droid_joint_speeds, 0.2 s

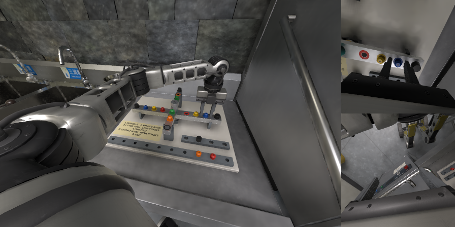R joints 154 75 -101 131 -41 116 -114, 211 -280 296, 0 0 -100, 0 100 0, 110. L joints 85 35 -79 78 -96 97 70, 532 197 89, 1 0 -100, 47 -88 1, 32. Torso joints 299. Base. Head 40 38. Camera 106 56 414, 60 51 -62, 64 -77 0

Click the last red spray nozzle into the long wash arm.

[0.00, 0.00, 0.00, 0.00, 0.00, 0.00, 0.00, 0.00, 0.05, 0.00, 0.02, 0.00, 0.03, 0.05, 0.01, 0.71, 0.000, 0.000, 0.000, 0.00, 0.00, 0.00]
